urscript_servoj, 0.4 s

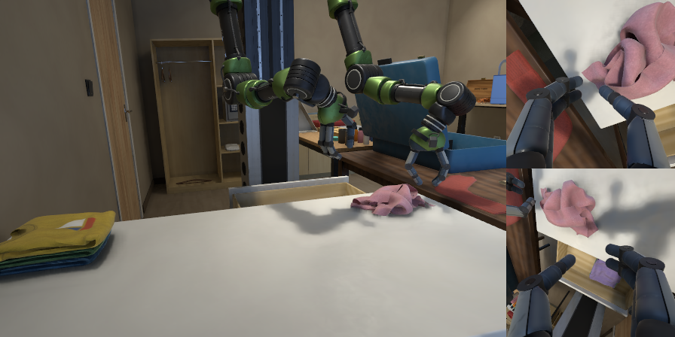R joints -9 9 90 61 -100 94, 479 -16 983, -9 33 -94, 24 -91 -34, 44, tips 0 -31 145, 12 30 147, -12 30 146. L joints 8 16 69 28 -109 42, 536 233 875, 12 -2 -99, -65 -76 -7, 24, tips 0 21 146, 12 -20 147, -12 -20 147. Torso joints 778. Base. Camera 1226 -517 1149, -92 30 -24, 32 95 -4
servoj([-0.1507, 0.1505, 1.5726, 1.0637, -1.7381, 1.6460]) # right
rq_move(167) # right
set_thumb([0.000, -0.031, 0.145]) # right
set_index([0.012, 0.030, 0.147]) # right
set_middle([-0.012, 0.030, 0.146]) # right
servoj([0.1455, 0.2780, 1.2054, 0.4911, -1.8940, 0.7356]) # left
rq_move(207) # left
set_thumb([0.000, 0.021, 0.146]) # left
set_index([0.012, -0.020, 0.147]) # left
set_middle([-0.012, -0.020, 0.147]) # left
set_torso([0.778])
set_base([0.000, 0.000, 0.0000])

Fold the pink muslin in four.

servoj([0.1050, 0.3175, 1.1278, 0.3338, -1.9517, 0.4787]) # left
rq_move(208) # left
